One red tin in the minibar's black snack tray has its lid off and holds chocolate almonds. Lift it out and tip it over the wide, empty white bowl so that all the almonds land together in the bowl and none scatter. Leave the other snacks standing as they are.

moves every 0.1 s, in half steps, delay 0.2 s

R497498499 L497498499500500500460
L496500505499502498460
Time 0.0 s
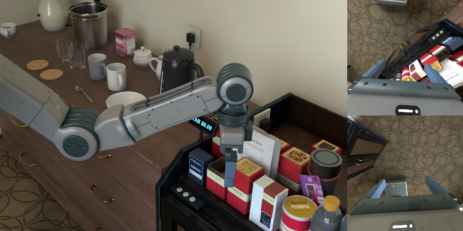C532 R528668341500600500493500400110e444647348 L537669461500600500507500600110e453647467

L496504514498506497460
R498496501 L496510530497512495500
L495518547495520491460
L492528567495528487464
L491536581493536483500
L490540591492540482500
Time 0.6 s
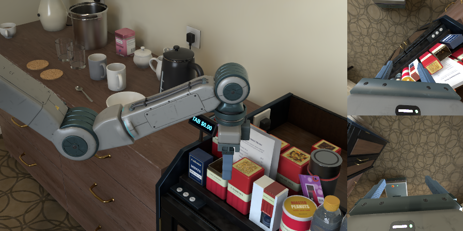C532 R528668341500600500493500400110e444647348 L537670465502600498513501599058e451649471

L491540593492542482500
L492540595492542482500
L491542593492542482500
L489542594491542480500
L488540592491542480500
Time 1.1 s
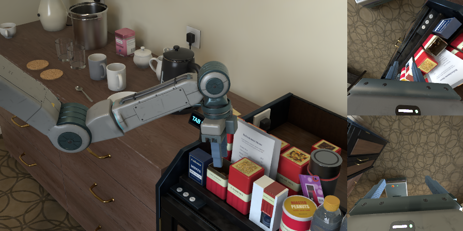C532 R528668342500600500493500400110e444647348 L536679483513599491541503591036e443656489

L490538587492538482500
L490534579493536483500
L492526562495528487500
L494518545497520490500
L496508525497512495500
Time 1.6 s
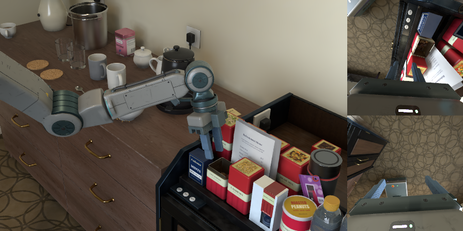C532 R528668342500600500493500400110e444647348 L534687500521596480564502577036e434658508

hold
L497498502
hold
hold
hold
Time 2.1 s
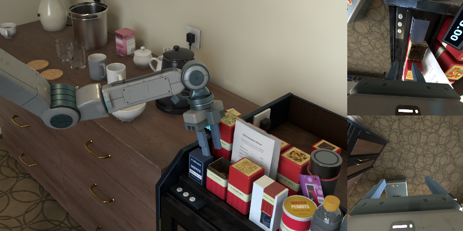C532 R528668342500600500493500400110e444647348 L533691508523594475573501569036e432657513

hold
L496496498
L495494496
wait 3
L500506500
L503520501502502499500
L509542504502504499500
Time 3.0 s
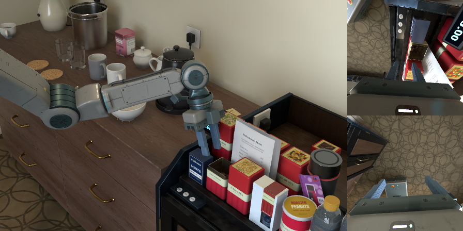C532 R528668342500600500493500400110e444647348 L533690508523594475573501569036e432657513

L513560506502506499500
L514574508
L511580507499504498500
L507572505
L501560502
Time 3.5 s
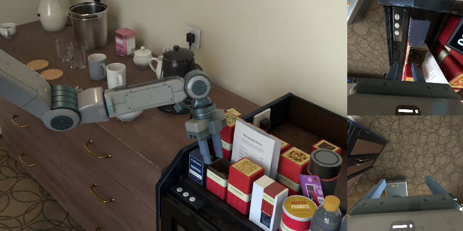C532 R528668342500600500493500400110e444647348 L535700509523594475575500567036e433657511

L499542498502502499500
L496526498
L497512499
hold
hold
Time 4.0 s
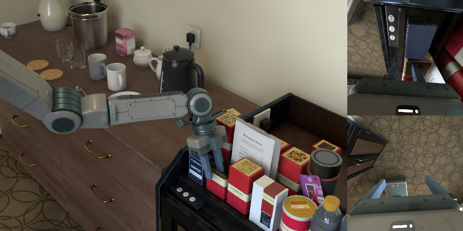C532 R528668342500600500493500400110e444647348 L537713510523594474576500565036e434657509

L497496499500500500464
hold
hold
hold
hold
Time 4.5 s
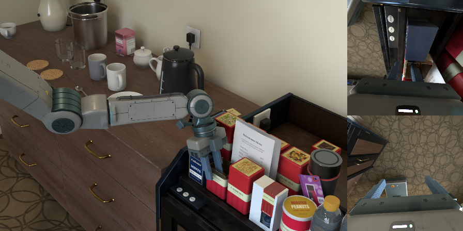C532 R528668342500600500493500400110e444647348 L536713510523594474576500565020e434657509

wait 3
L497490499
L496482498
L492460493502498499500
L487438489
L478408482502498496500
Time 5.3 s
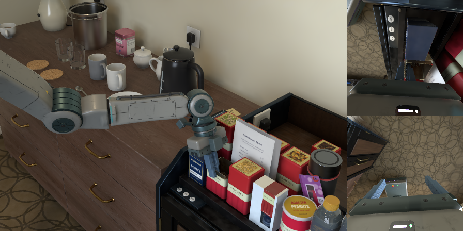C532 R528668342500600500493500400110e444647348 L536713510523594474576500565004e434657509

L471388478502500496500
L460380475504502495500
L450382481504504495500
L433398500508506493500
L418420522510508494500
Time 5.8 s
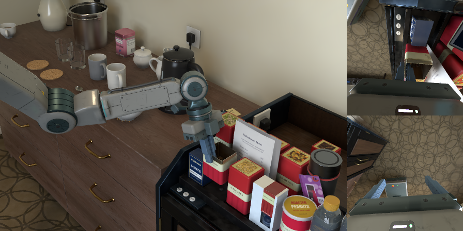C532 R528668342500600500493500400110e444647348 L532695507525594476575497566004e429659512

L401448548513514495500
L393468566515518498500
L392484581520524502500
L399492588523528508500
L408498592526530513500
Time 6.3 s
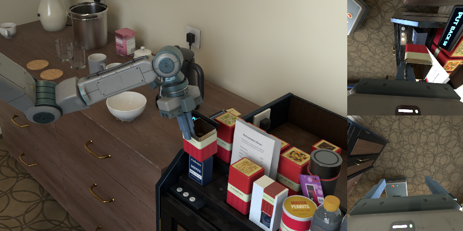C532 R528668342500600500493500400110e444647348 L516680512527595482579489560004e416660526

L416500595528532516500
L422502598531534517500
L427504602532534519500
L432506611533532518500
L439508618534530515500
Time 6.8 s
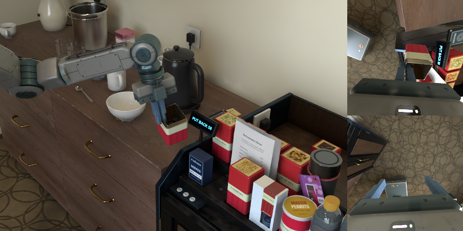C532 R528668342500600500493500400110e444647348 L497680532516599495591487539004e401651545

L446510630535526512500
L454514637536524510500
L460514643536522507500
L462516647538522506500
L462514647538522506500
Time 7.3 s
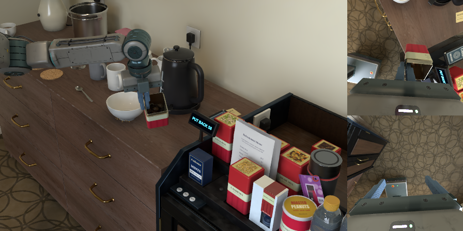C532 R528668342500600500493500400110e444647348 L485683557506598516598491516004e392640556

L462514647536522507500
L462512647536522507500
L463512644536522507500
L468510632535520505500
L470508616530518504500
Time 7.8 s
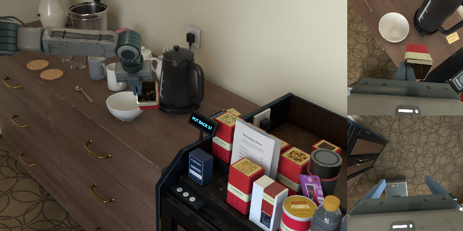C532 R528668342500600500493500400110e444647348 L478687588506591540600494498004e384628564

L477506587523512503500
L484502560517508502500
L490500531
hold
hold
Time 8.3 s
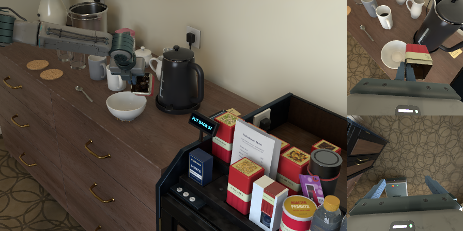C532 R528668342500600500493500400110e444647347 L472690612509582556599499486004e380624567

hold
L496494498
hold
hold
L492500507506502499500
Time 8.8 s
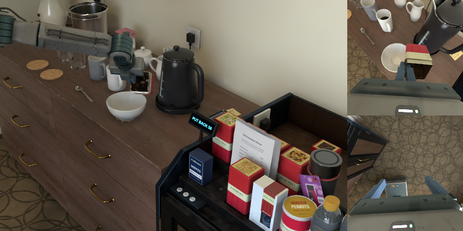C532 R528668342500600500493500400110e444647347 L472690613509581558599500485004e380624567

L488506519511502498500
L478518538519500496500
L468526557528500496500
L458536575538500494500
L451544588544500493500
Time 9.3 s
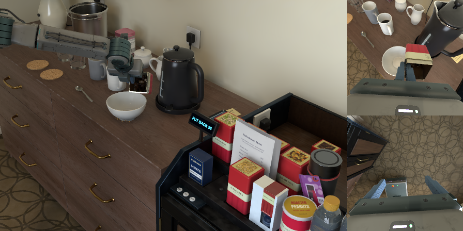C532 R528668342500600500493500400110e444647347 L470693618510577563599500485004e379624567

L451546591549500493500
L455544586549500493500
L464536569551502492500
L473526553551502492500
L484514528549502493500
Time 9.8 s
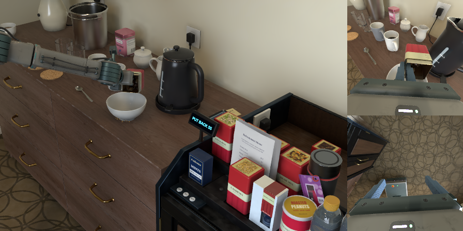C532 R528668342500600500493500400110e444647347 L461702636513553584599500485004e376635561

L490504510547500494500
L495496496544500493500
L497492488542500492500
L496490486537500492500
L498488485534500494500
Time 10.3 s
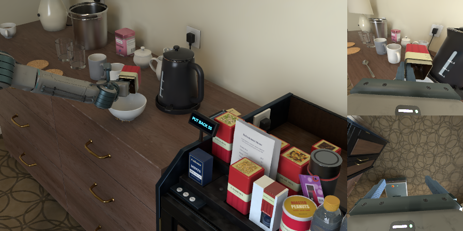C532 R528668342500600500493500400110e444647347 L458705641515522596599500484004e379649551

L496486486529500495500
L496482486529500495500
L496478486528500496500
L496474486529500495500
L495472487528500496500
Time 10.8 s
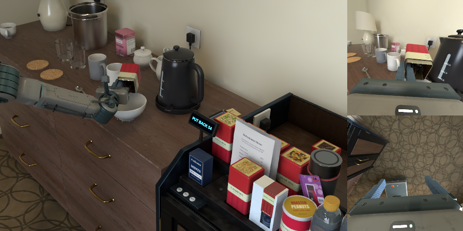C532 R528668342500600500493500400110e444647348 L458704639516499599599500484004e384656544

L495470487528500496500
L497468488528500496500
L496470489529500495500
L496472489529500495500
L496472489528500496500
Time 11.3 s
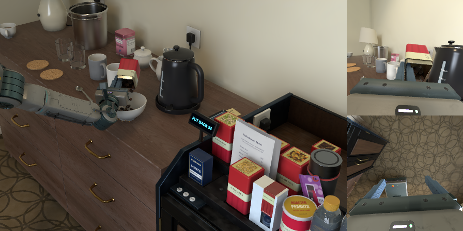C532 R528668342500600500493500400110e444647348 L458699637515479596599500484004e388659540

L496474489525500495500
L496478489521500497500
L497482490517500497500
L498486492511500498500
L497490495506500499500
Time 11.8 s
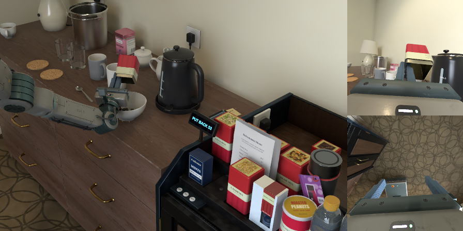C532 R528668342500600500493500400110e444647348 L458694635515461591599500484004e396660537

hold
hold
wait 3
L496492498
hold
L496492498
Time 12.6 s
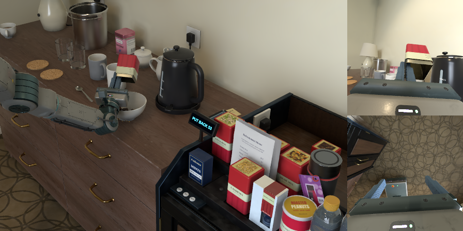C532 R528668342500600500493500400110e444647348 L458694634515458589599500484004e399659536

hold
hold
L499494498497498499500
L499494498491498501500
L501494497482498501500
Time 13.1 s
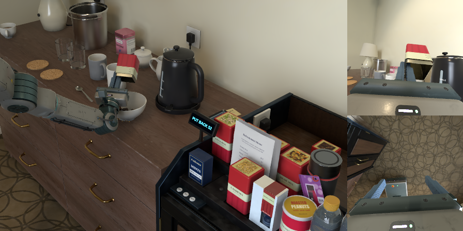C532 R528668342500600500493500400110e444647348 L458693634515458589599500484004e398659536

L502494496471496503500
L504494495464496505500
L507494496456496504500
L508494493453496506500
L511496491452496505500
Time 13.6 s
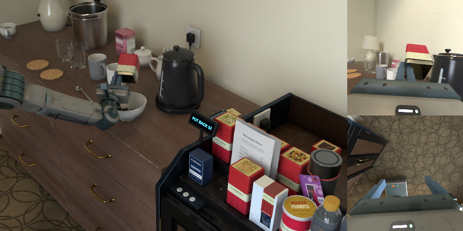C532 R528668342500600500493500400110e444647348 L458693635512474596599500487004e388659540

L511496487452494505500
L512496481451492503500
L512496472451490503500
L514496464450490501500
L515496459452488500500
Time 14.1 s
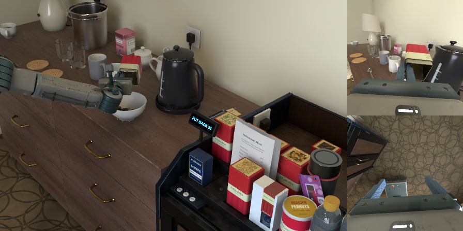C532 R528668342500600500493500400110e444647348 L461693632508509599600499492004e379651549

L518494455452488497500
L519494452452486497500
L518492451452486497500
L518492451452486500500
L516492452452486500500
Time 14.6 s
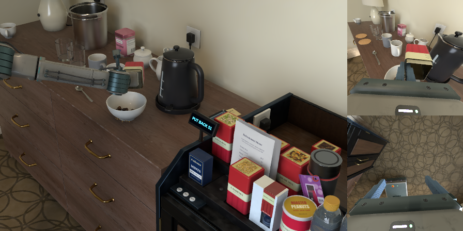C532 R528668342500600500493500400110e444647348 L465693624500542591600497501004e379644555

L518492451451486498500
L515494450452486497500
L515498450453488495500
L512504454453488495500
L511510455454486492500
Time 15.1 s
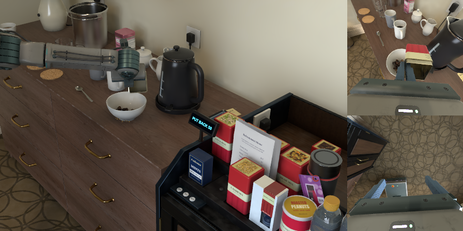C532 R528668342500600500493500400110e444647348 L469692614492571570599499512004e384638559

L509514456453486490500
L509514456454486488500
L509516456454486488500
L509516456454486488500
L510516457454486488500
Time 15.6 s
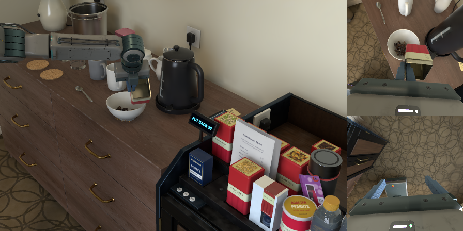C532 R528668342500600500493500400110e444647348 L472695605492591541598499522004e388634561

L509518460454486488500
L508524461454486488500
L505534465455488487500
L505544469454488485500
L502556476456488484500
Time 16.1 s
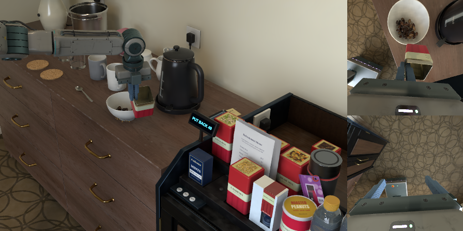C532 R528668342500600500493500400110e444647347 L474700597498600508595500532004e390632561

L501562478456488484500
L500564484460490484500
L501558486469492486500
L498548489478494490500
L499536491487496494500
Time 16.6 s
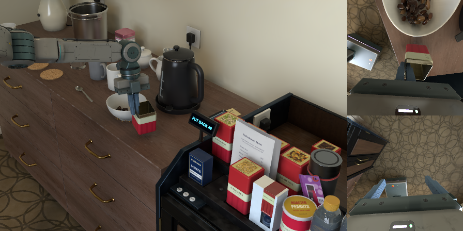C532 R528668342500600500493500400110e444647347 L475713592509597477592501540004e395636558

L497522495494498497500
L497512495
L496504498
hold
R497498499
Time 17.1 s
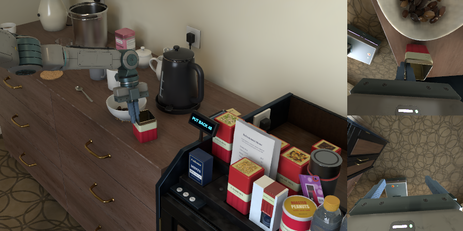C532 R528668342500600500493500400110e444647347 L475720591514594469591500542004e400639554

hold
hold
L499498498500500500500
hold
hold
hold
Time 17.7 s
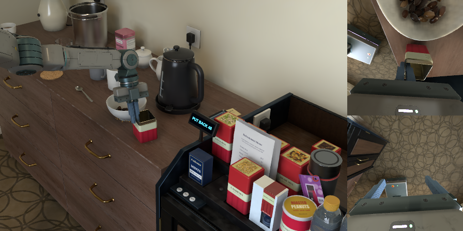C532 R528668342500600500493500400110e444647348 L475720591514594469591500542004e400639554

hold
L496496498
hold
hold
L497496499500500500526
hold
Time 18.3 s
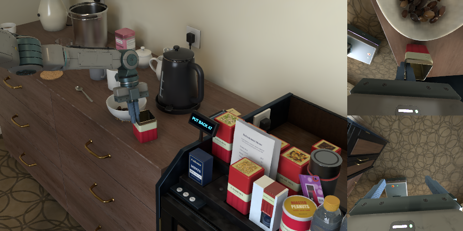C532 R528668342500600500493500400110e444647348 L475720591514594469591500542004e400639554

hold
L498496497
hold
hold
L496494498
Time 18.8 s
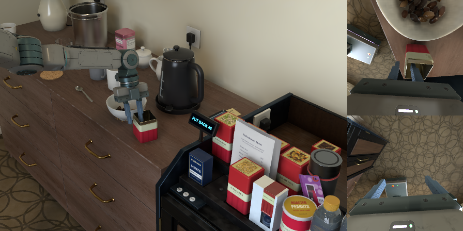C532 R528668342500600500493500400110e444647348 L475720592514594469591501541030e401639554

L496488498503500501500
L495476496505500501540
L496452493512500505540
L495426491516500507540
L492402486525500511540
L491388480531500514540
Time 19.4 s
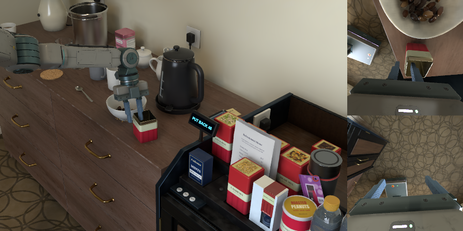C532 R528668342500600500493500400110e444647348 L475717591513595471591500542030e397638556

L489388474534500515540
L490398475531500514540
L491422480525500511500
L493446488518500508500
L493470492510500506500
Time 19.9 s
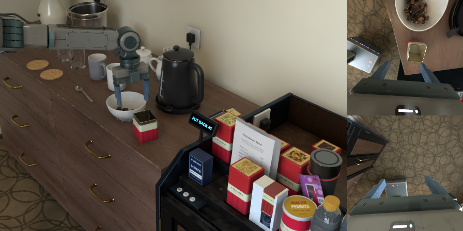C532 R528668342500600500493500400110e444647347 L474696588503600492591500542095e386626565

hold
hold
hold
hold
hold
